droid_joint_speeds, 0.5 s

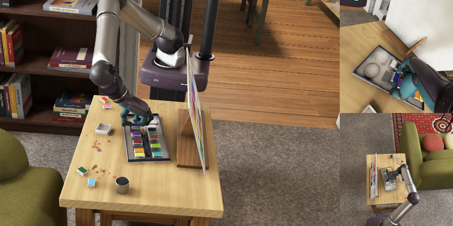R joints 44 55 51 77 -5 77 -108, 539 -37 28, 0 0 -100, -29 96 0, 15, tips 17 26 107, 17 66 108, 7 45 63, -10 42 56, -22 42 51. Torso joints 546. Base. Camera 1713 166 818, -85 -7 -52, -13 99 9

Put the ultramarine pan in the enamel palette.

[-0.01, 0.02, -0.01, -0.01, -0.01, 0.00, -0.01, 1.00, 0.000, 0.000, 0.000, 0.000, 0.000, 0.000, 0.000, 0.000, 0.000, 0.000, 0.000, 0.000, 0.000, 0.000, 0.000, 0.000, 0.000, 0.000, 0.000]
